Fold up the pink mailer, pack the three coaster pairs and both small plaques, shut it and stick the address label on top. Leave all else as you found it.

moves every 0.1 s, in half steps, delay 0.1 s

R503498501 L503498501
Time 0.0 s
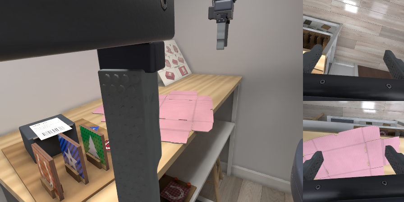C520 R554517409500600500458500409110e631467399 L488526258500600500458500409110e566467253

B501497500
B504488500
R503500501 L503498501 B509476500
B514465500
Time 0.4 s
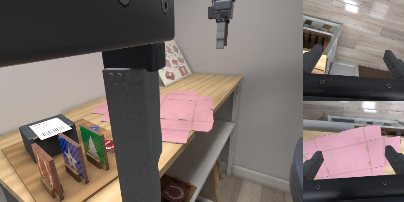C520 R554517412500600500458500409110e631467401 L489526261500600500458500409110e567467255

B518455499
B521447499
B522442499
B524438500
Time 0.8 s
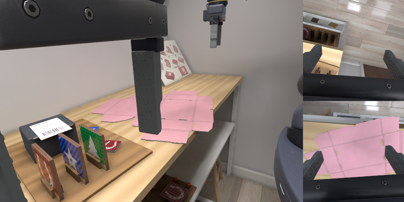C520 R556517437500600500458500409110e633467426 L490526286500600500458500409110e568467280

B524437500
B524438499
B521444499
B519450499
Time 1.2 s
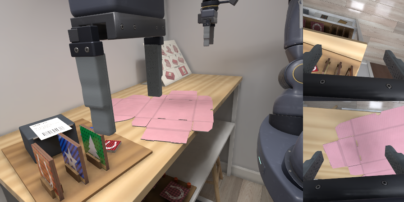C520 R558517464500600500458500409110e635467453 L491526314500600500458500409110e570467307

B516460500
B512470500
B507481500
hold
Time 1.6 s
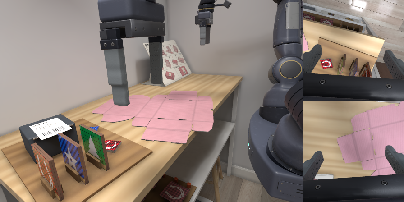C520 R559517479500600500458500409110e636467467 L492526328500600500458500409110e571467322

hold
hold
hold
hold
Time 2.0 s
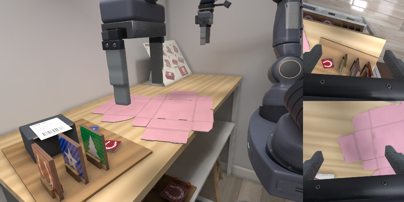C520 R559517478500600500458500409110e636467468 L492526328500600500458500409110e571467322

hold
hold
R478524481500498500490 L490512541500498500460
R451552464500494500500 L476526582500496500460
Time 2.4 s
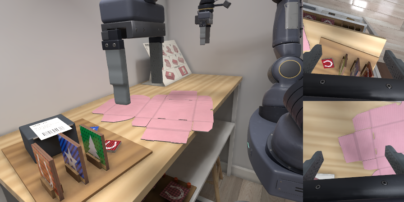C520 R557518477500600500458500409110e634467468 L492527330500600500459500409110e569467322

R433568456500492500500 L468534605500494500460
R436566457500492500500 L469534604500494500500
R441562456499494503500 L471532602501494502460
R442562455499494503500 L473530599501494502460
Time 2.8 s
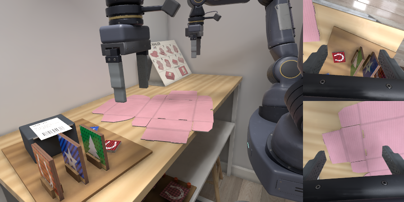C520 R544533468501600500463500407100e622469471 L485534352500600500462500407076e558469327

R441562456501492502500 L474530600501494502460
R438562455500492500500 L471534602501494502460
R438562455498494501500 L471534602500494500460
R438564455499494503500 L477536601500494500467
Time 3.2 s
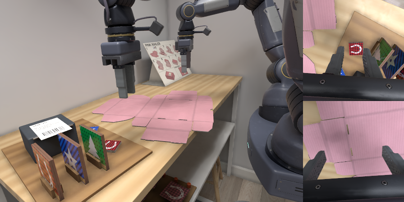C520 R531546459501600500468500405100e606472472 L478541373500600499467500406018e546473336

R439564457501494502500 L488544598501494502500
R446556460501494502500 L500552592501494502500
R465536473 L512562589
R488512489498498501500 L520562578501496502500
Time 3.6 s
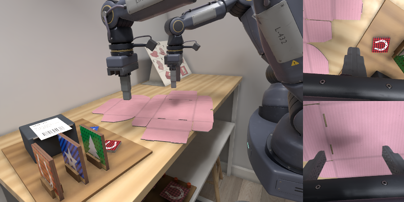C520 R520557451500600501471501404100e594476471 L476550390500600499470499405000e540476344

L517540549
hold
hold
L503498498502500499500
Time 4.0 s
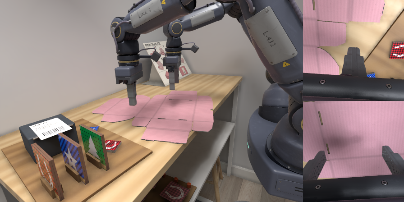C520 R519557451500600500472500404100e592477471 L479557399499600500472499404000e537478350

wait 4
R503498501
R504498499 L502496499
R504498499
hold
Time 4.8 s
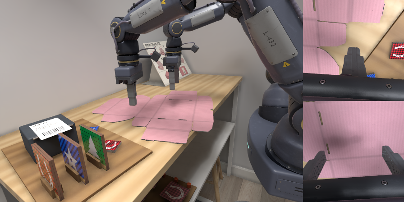C520 R520557451500600500472500404100e592477471 L479557399500600500472500404000e537478349

hold
R501538502 L503526501
R501576502 L503554501
R501598502 L502568499
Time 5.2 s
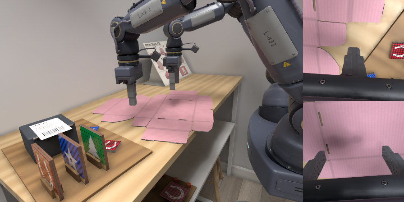C520 R520560451500600500472500404100e592478471 L479559399500600500472500404000e536479350

R500590500501500502500 L502564499498498501500
R502562499 L503564501
R503534501 L503562501
R502514499 L502544499
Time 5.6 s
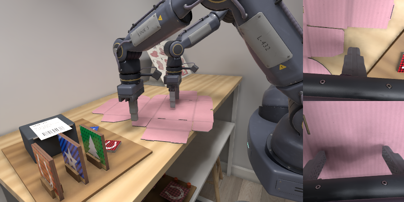C520 R519579451500600500472500404100e585482472 L479575399500600499472499404000e531483353

R503514498 L502524499
R503516501 L502512499
R503522501 L500510500
R503524501
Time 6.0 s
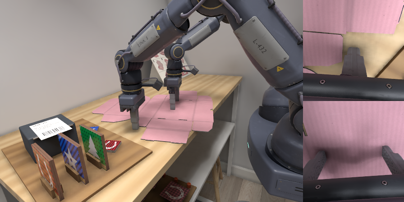C520 R519580451499600500472500404100e585482472 L479580399500600499472499404000e530484353

L500504500
hold
hold
L503502505
L505498511
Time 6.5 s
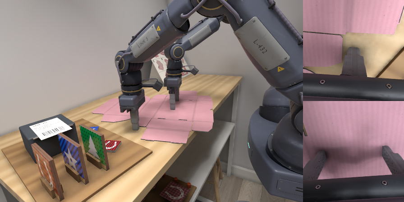C520 R519580451499600500472500404100e584483472 L479580399500600500472499404000e530484353

L507498517
L505498518
L504498512
hold
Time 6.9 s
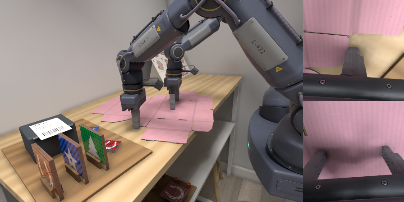C520 R519580451499600500472500404100e584483472 L480580402500600499472499404000e530484355

hold
L503494505
L502490506504500499500
L503484508511500498500
L503482508517502496500
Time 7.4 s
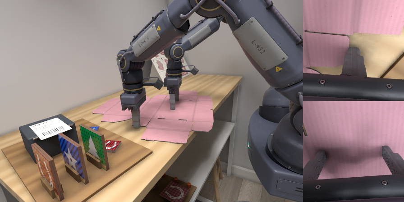C520 R519580451499600500472500404100e584483472 L480580402500600499473499404000e530484355

L504478509524500493500
L505476511532500490500
L506474515538500488500
L508474522541500489500
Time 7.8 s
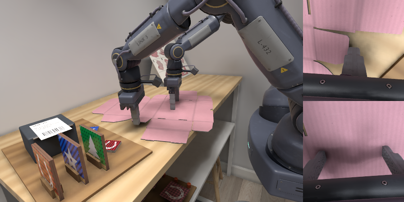C520 R519580451499600500472500404100e584483472 L480576402504599515473516405000e530483348

L509472528543500488500
L512472535544502487500
L514476541543502488500
L513480540536500489500
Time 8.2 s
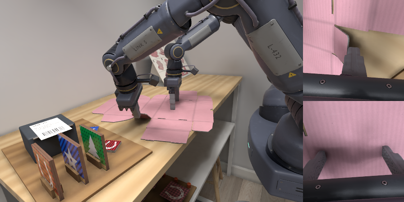C520 R519580451499600500472500404100e585483472 L481570407513589543475545414000e529485337

L515478543530500491500
L515478546520500494500
L516484552511500498500
L518490558
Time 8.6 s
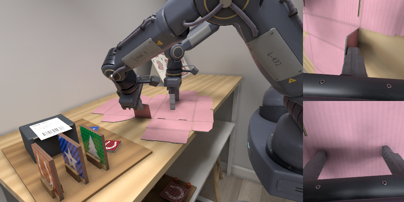C520 R519580451499600500472500404100e585483472 L484566417518577561478564426000e527488335

L519502560
L517512556
L516524547
L514530541
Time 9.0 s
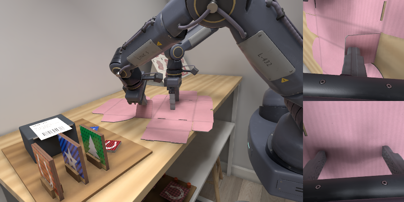C520 R519580451499600500472500404100e584483472 L488567428518577562478564426000e525489341

L510530529
L506526520
L505522511
L504518509
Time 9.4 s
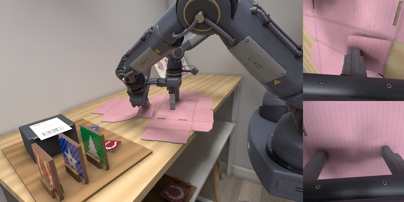C520 R519580451499600500472500404100e584483472 L489573434518577562478564426000e522492344

L503510505
L500502500
L496480488e504494485
Re490512507 L492458471e515484473
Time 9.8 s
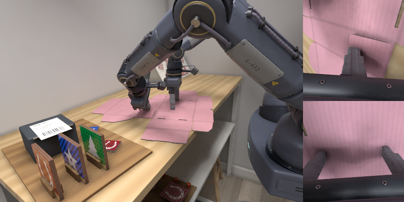C520 R519580451499600500472500404100e584483472 L489575435518577562478564427000e522492344

L485448447
L481454430
L478476425
L485498425498500501500
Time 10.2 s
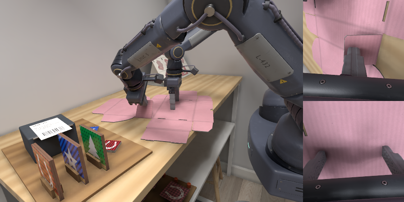C520 R519580451499600500472500404100e584483473 L487566425518577562478564426000e526489338

L525510437492496510500
L567510449486494522500
L594504464482492530500
L598500474480492531500
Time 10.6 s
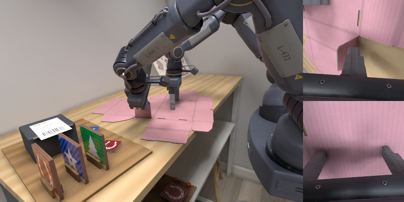C520 R519580451500600500472500404100e585483473 L491567412510581558475559423000e535482330

L601496484480492531500
L602494490479492529500
L601492496480492528500
L598494498482492527500
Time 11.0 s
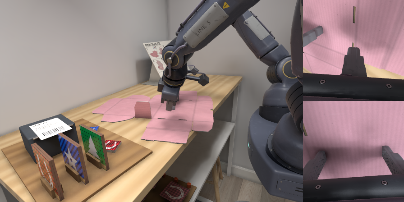C520 R519580451499600500472500404100e584483473 L512567408488588546469541414000e556470330

L590500501484492526500
L585508504483492524500
L586514509483492524500
L591520515482492527500
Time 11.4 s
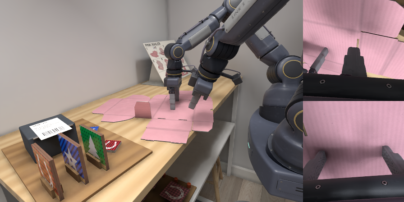C520 R519580451499600500472500404100e584483473 L533567408467589532468521408000e567465332

L593524519482490530500
L594526520483490531500
L578520514487492523500e510500620
L545512508494496512500e508504568
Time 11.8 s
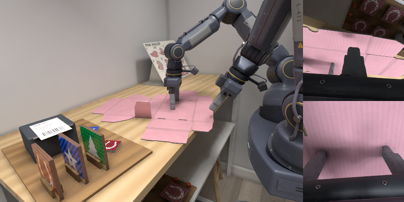C520 R519580451499600500472500404100e584483473 L550571412450584519471504404000e567464349

hold
hold
hold
L500500500500500500500
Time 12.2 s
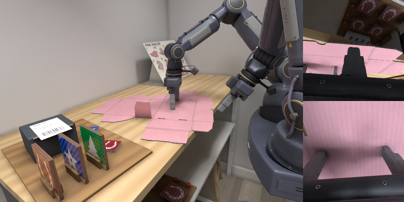C520 R519580451499600500472500404100e584483473 L556573413445582516472500404000e568465358

L500502500
L496524501
L491550501
L488566501
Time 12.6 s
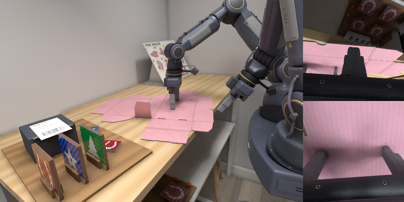C520 R519580451499600500472500404100e584483473 L555576413445582516472500404000e567466364

L489564502
L485544503
L479522505
L483498504
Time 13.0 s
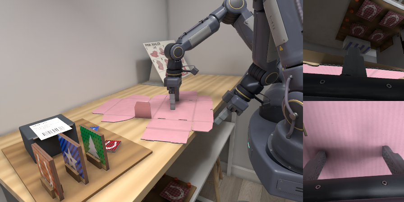C520 R519580451499600500472500404100e584483473 L552587414444582516472500404000e566469375

L494482502
L500470500
L498464501
L492458503499500496500
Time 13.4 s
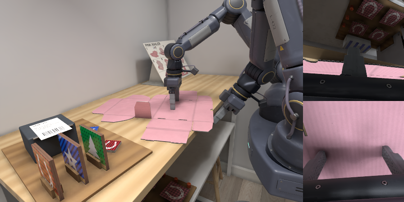C520 R519580451499600500472500404100e584483473 L551584414445582516472500404000e566468371

L485456506497500492500
L474454508496500488500
L466454511497500485500
L460458513495500482500
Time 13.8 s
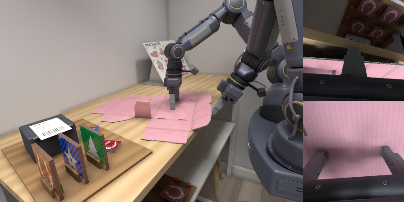C520 R519580451499600500471500404100e584483473 L548574415451586514472500404000e564465355

L456464513492500478500
R504524499 L451474514496500476500
L450484515500500476500
L450496515510500479500
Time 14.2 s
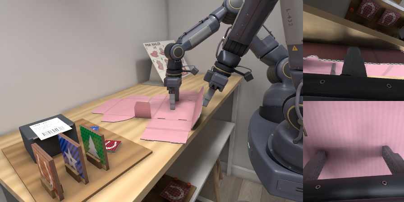C520 R519580451499600500471500404100e584483473 L541568417463592511472501404000e561466349

L451502517518500483500
L453508513523500487500
L459514511523500491500
L467518508523500494500
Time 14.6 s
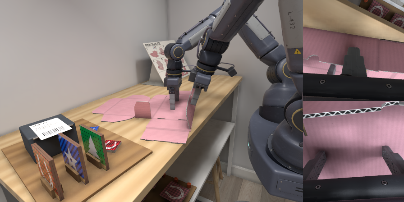C520 R519580451499600500471500404100e584483473 L531568420477595523473516405000e556468344

L474520508519500496500
L483514504513500498500
L494506502504500499500
L514492495
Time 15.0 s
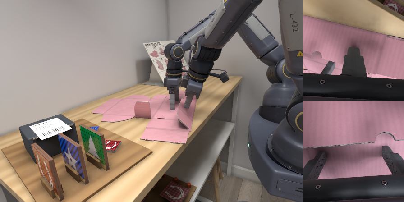C520 R519580451499600500471500404100e584483473 L527571421479592534473528408000e554469342

L532480490496500501500
L552480484492500503500
L561488482489500502500
L564504480489500502500
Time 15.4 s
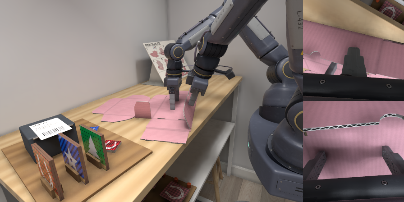C520 R519580451499600500471500404100e584483473 L533568419478592531473525407000e558467340

L560520478492500503500
L533528463494500502500
L496526445
L472524432498500497500
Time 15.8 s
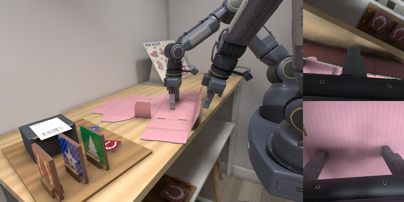C520 R519580451499600500471500404100e584483473 L543571413476594525473519406000e563466337

L468524429
L468524429497500499500
L469522434497500499500
L459506455
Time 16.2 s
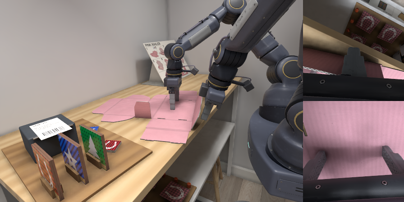C520 R519580451499600500471500404100e584483473 L538576400478594525473518406000e565466331

L448486485
L442474511
L443476527
L451480546
